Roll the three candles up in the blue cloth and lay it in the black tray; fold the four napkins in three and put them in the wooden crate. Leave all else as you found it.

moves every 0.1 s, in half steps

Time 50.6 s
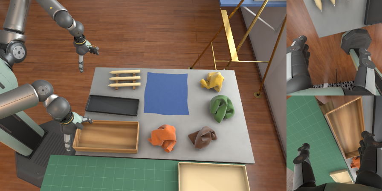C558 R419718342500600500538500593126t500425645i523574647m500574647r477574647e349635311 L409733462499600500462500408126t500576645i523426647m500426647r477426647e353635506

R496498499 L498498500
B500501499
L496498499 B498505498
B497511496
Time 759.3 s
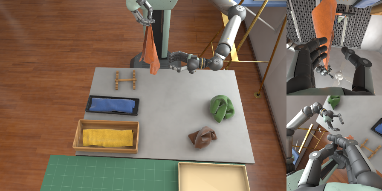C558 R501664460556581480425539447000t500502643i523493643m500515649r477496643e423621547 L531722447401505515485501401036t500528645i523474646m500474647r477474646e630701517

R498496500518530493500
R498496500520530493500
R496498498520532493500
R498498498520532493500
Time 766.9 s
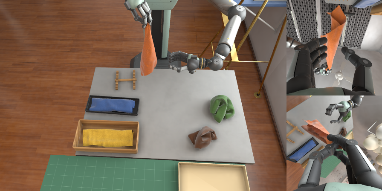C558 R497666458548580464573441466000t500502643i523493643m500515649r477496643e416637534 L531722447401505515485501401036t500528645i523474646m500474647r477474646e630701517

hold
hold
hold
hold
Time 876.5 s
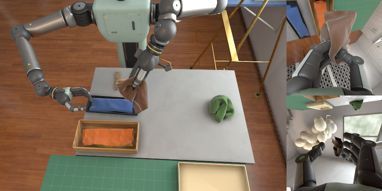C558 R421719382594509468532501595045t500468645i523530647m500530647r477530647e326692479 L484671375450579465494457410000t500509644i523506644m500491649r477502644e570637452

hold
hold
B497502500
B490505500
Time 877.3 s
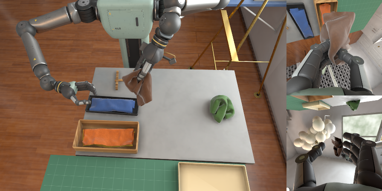C558 R427719393594509468532501595045t500468645i523530647m500530647r477530647e333692490 L491671385451579465494456410000t500509644i523506644m500491649r477502644e577637463

B452526499
B447529499
B443532499
B442532498
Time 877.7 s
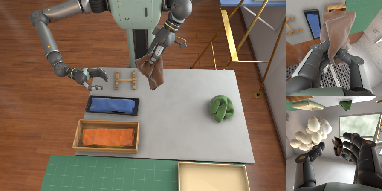C558 R441719415594509468532501595045t500468645i523530647m500530647r477530647e346692512 L504671407451579465494456410000t500509644i523506644m500491649r477502644e590637484

B440533498
B441533499
B443532499
B444531499
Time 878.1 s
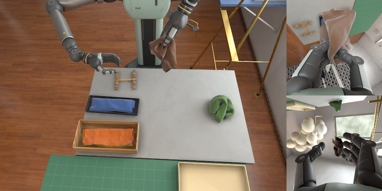C558 R456719440594509467533501594045t500468645i523530647m500530647r477530647e362692538 L519670432450579465493456410000t500509644i523506644m500491649r477502644e606637508

B449528499
B454525499
B461522499
B468518499
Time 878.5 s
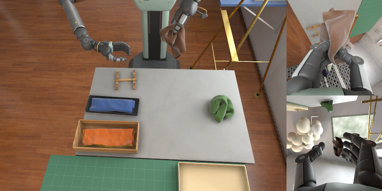C558 R468718460594509467533501594045t500468645i523530647m500530647r477530647e375692558 L532670452450579465493456410000t500509644i523506644m500491649r477502644e618637528

B476513499
B484509499
B493504500
hold
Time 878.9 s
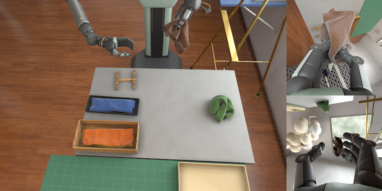C558 R473718467594509467533501594045t500468645i523530647m500530647r477530647e379692565 L536670459450579465493456410000t500509644i523506644m500491649r477502644e622637534

hold
hold
hold
hold
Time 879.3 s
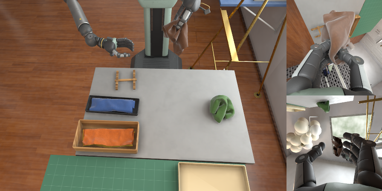C558 R472719466594509467533501594045t500468645i523530647m500530647r477530647e379692565 L535671458450579465493456410000t500509644i523506644m500491649r477502644e622637534

hold
hold
hold
hold
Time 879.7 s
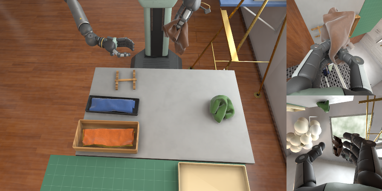C558 R472719467594509467533501594045t500468645i523530647m500530647r477530647e379692565 L536671458450579465493456410000t500509644i523506644m500491649r477502644e623637535

hold
hold
hold
hold
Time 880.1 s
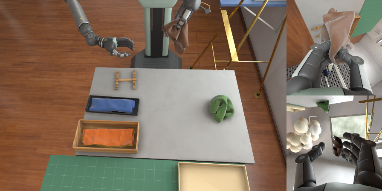C558 R472719467594509467533501594045t500468645i523530647m500530647r477530647e379692565 L536671459450579465493456410000t500509644i523506644m500491649r477502644e623637535

hold
hold
hold
hold
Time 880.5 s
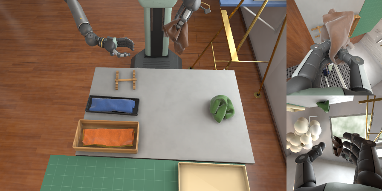C558 R472719467594509467533501594045t500468645i523530647m500530647r477530647e379692565 L536671459450579465493456410000t500509644i523506644m500491649r477502644e623637535

hold
hold
hold
hold
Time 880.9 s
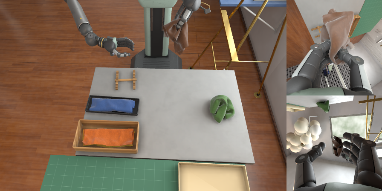C558 R472719467594509467533501594045t500468645i523530647m500530647r477530647e379692565 L536671459450579465493456410000t500509644i523506644m500491649r477502644e623637535

hold
hold
hold
R506498502500500498500 L500498502500496500500
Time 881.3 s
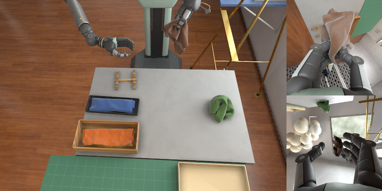C558 R472719467594509467533501594045t500468645i523530647m500530647r477530647e379692565 L536671458450579465493456410000t500509644i523506644m500491649r477502644e623637535

R512496499500498496500 L496498502500490500500
R518496497498496494500 L492498503500486500500
R522496495497496492500 L490500501500482500500
R526498494497496490500 L488500501500478500500
